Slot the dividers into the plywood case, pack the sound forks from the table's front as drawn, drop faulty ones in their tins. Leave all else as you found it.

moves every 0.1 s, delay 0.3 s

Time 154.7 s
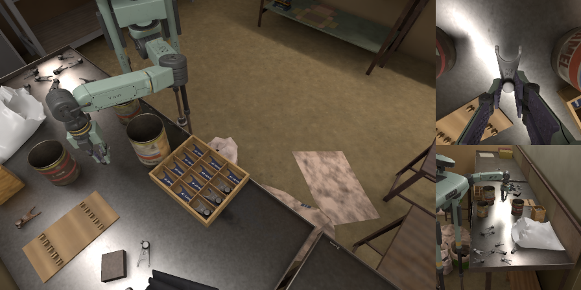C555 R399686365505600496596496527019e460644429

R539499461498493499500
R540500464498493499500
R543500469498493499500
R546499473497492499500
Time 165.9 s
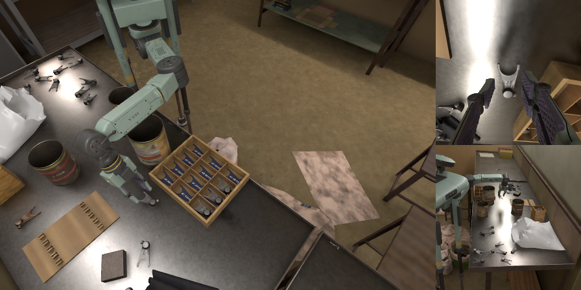C555 R432699340529594484548500588039e458647428

R505499497501500503500
hold
hold
R500503500500500500495
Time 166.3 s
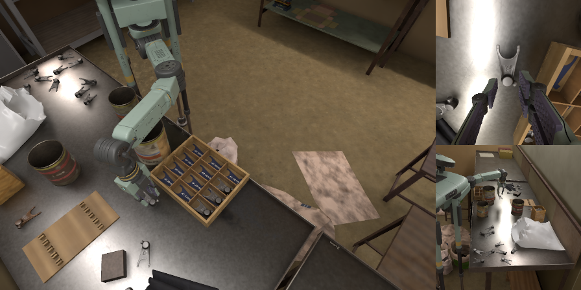C555 R439697336514599493548499588033e456650426

R499507500500501500500
R498510500
R498511500
R500509500
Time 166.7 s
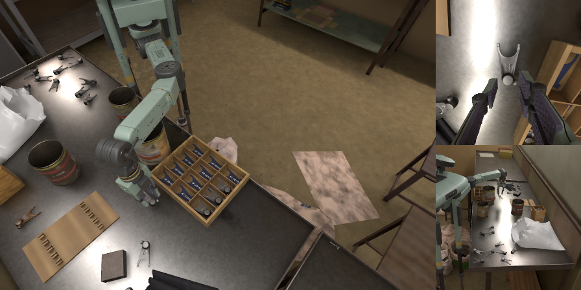C555 R440698336513599493548500588032e456650426

R501506500500500500494
R501504500
R500502500
R500501500
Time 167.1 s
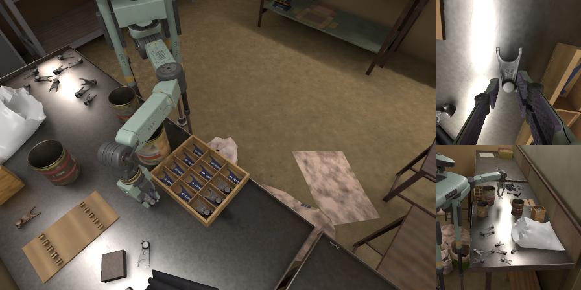C555 R439702336513599493549500587028e457652426

R500501500500500500494
hold
hold
hold
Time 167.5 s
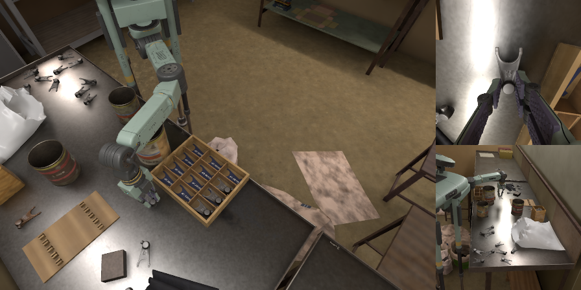C555 R439703336513599493549500587022e457652426

R500501500500500500494
hold
hold
R500494500
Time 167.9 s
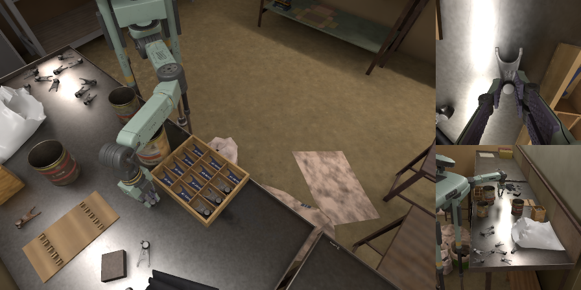C555 R439703336513599493549500587020e457652426

R500486500
R500476500
R501472500
R505473502500501500500
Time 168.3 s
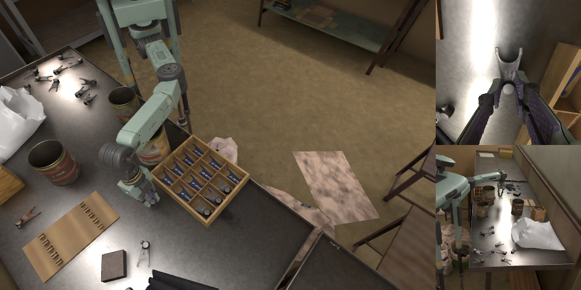C555 R439702336513599493549500587020e457652426

R513475504
R527481508500502500500
R540488512500503500500
R548495514500504500500
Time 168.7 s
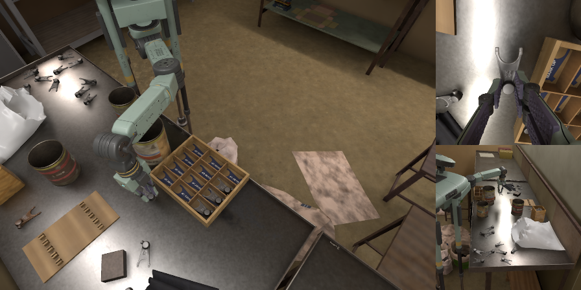C555 R441690336513599493550500587020e455647427

R549498514500504500500
R549499515501503500500
R548500515501503500500
R549500515500503500500
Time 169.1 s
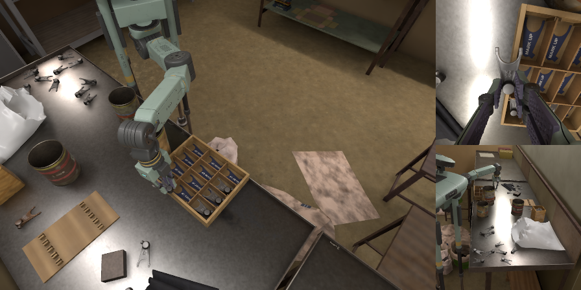C555 R459686341513599492554500584020e465644432

R549500514500503500500
R549500514500503500500
R548500514500503500500
R547501514500503500500
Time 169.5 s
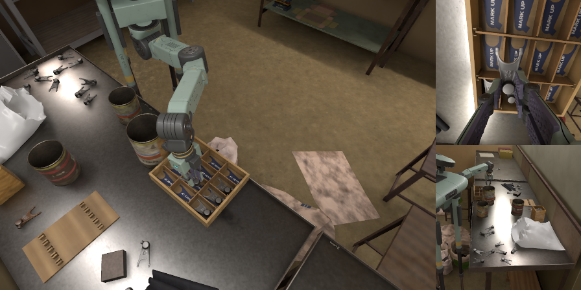C555 R480686348512599492558500582020e476644440

R546503514500503499500
R539505512500502499500
R529505509500502499500
R518504505
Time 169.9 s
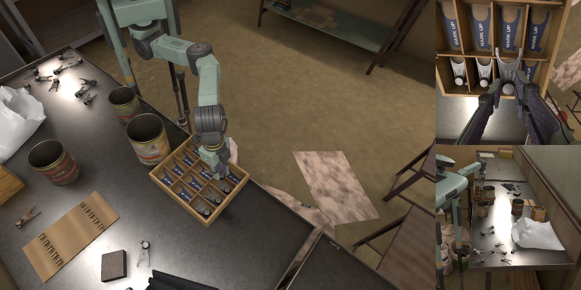C555 R501686353511599491561500579020e483645446

R509502503
R504501501500500500500
hold
hold
